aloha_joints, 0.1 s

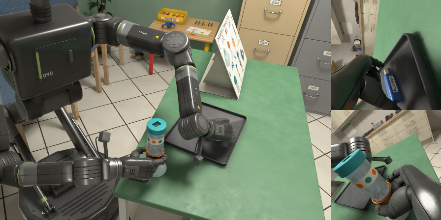R joints 47 16 -35 87 -97 51 -150, 543 65 76, -33 88 -34, 94 35 0, 35, tips 15 13 125, 15 80 125, 6 45 63, -10 42 56, -22 41 51. L joints 103 20 -121 63 61 -101 72, 599 333 30, -45 54 -71, -73 -68 -6, 72, tips 15 12 123, 15 -105 124, 6 -44 74, -10 -40 66, -22 -39 59. Torso joints 184. Base. Camera 986 -378 729, -54 58 -61, 70 71 6
[1.789, 0.349, -2.108, 1.093, 1.061, -1.769, 1.262, 0.75, 0.015, 0.012, 0.123, 0.015, -0.105, 0.124, 0.006, -0.044, 0.074, -0.010, -0.040, 0.066, -0.022, -0.039, 0.059, 0.820, 0.280, -0.608, 1.516, -1.691, 0.892, -2.617, 0.36, 0.015, 0.013, 0.125, 0.015, 0.080, 0.125, 0.006, 0.045, 0.063, -0.010, 0.042, 0.056, -0.022, 0.041, 0.051, 0.184, 0.000, 0.000, 0.000]

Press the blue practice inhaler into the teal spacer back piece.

[1.787, 0.353, -2.108, 1.097, 1.058, -1.767, 1.265, 0.75, 0.015, 0.013, 0.123, 0.016, -0.105, 0.124, 0.006, -0.044, 0.074, -0.010, -0.040, 0.065, -0.021, -0.040, 0.058, 0.819, 0.279, -0.609, 1.515, -1.693, 0.891, -2.618, 0.20, 0.015, 0.037, 0.121, 0.018, 0.056, 0.121, 0.006, 0.045, 0.063, -0.010, 0.042, 0.056, -0.021, 0.041, 0.052, 0.184, 0.000, 0.000, 0.000]
